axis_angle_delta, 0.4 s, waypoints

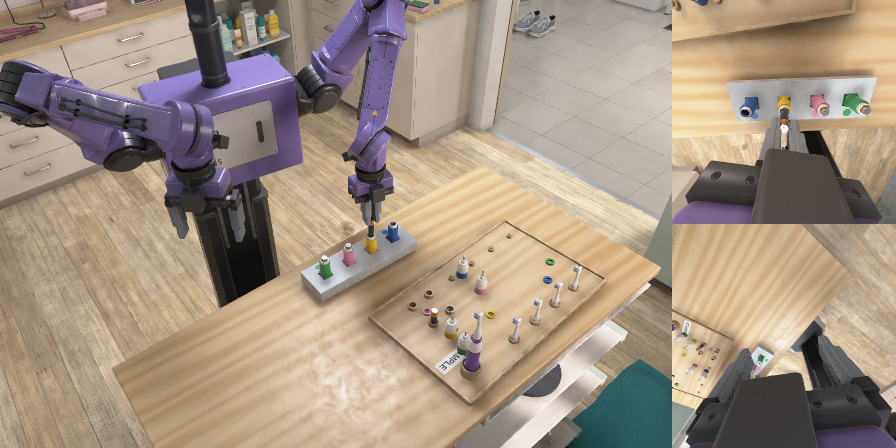R 475 -159 366, 0 0 -100, -57 -82 0, 94. L 357 233 142, 0 0 -100, -9 -100 0, 13. Base. Camera 1244 -270 1004, -69 32 -65, 46 89 -5

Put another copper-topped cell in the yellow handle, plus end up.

right position: 0.0 0.0 0.0; rotation: -0.08 -0.13 0.99 0.3
left position: 0.0 0.0 -2.5; gripper: 0.0
base: 0.0 0.0 0.0
